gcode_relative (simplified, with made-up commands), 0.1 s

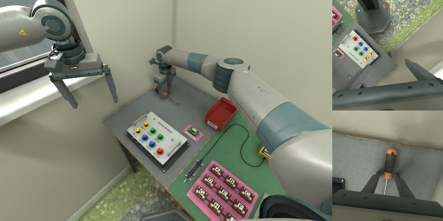R 783 -149 15, 0 0 -100, 57 -82 1, 55. L 546 154 254, -1 0 -100, 0 100 0, 128. Base. Head -12 49. Camera 133 -16 629, 64 -14 -76, -21 -98 0

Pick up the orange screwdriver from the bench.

T1 G91 G1 X0.3 Y-0.3 Z-0.2 A0.0 B0.0 C-0.2 S14.9
